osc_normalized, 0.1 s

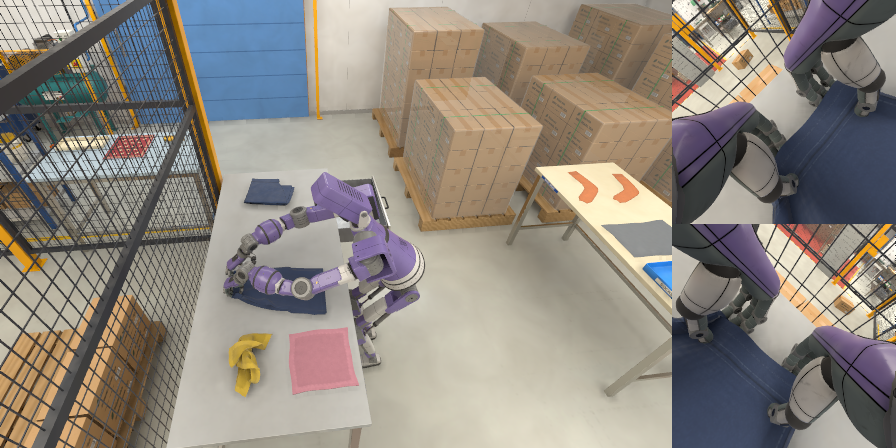R 719 -35 816, -5 -2 -100, 96 26 -5, 34, tips 15 23 124, 21 71 125, 4 73 125, -13 68 122. L 714 71 815, -7 1 -100, -97 25 7, 26, tips 16 -29 123, 21 -69 124, 4 -71 125, -13 -67 122. Base. Camera 313 1176 2262, -7 -73 -68, -100 8 1

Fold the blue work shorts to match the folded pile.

[0.000, 0.000, 0.000, 0.000, 0.000, 0.000, 0.22, 0.000, -0.010, 0.000, 0.000, 0.007, 0.003, 0.000, 0.008, 0.008, 0.000, 0.014, 0.000, 0.000, 0.000, 0.000, 0.000, 0.000, 0.000, 0.15, 0.000, 0.021, 0.001, 0.000, -0.019, 0.000, 0.000, -0.013, 0.000, 0.000, -0.027, 0.000, 0.000, 0.000, 0.000]
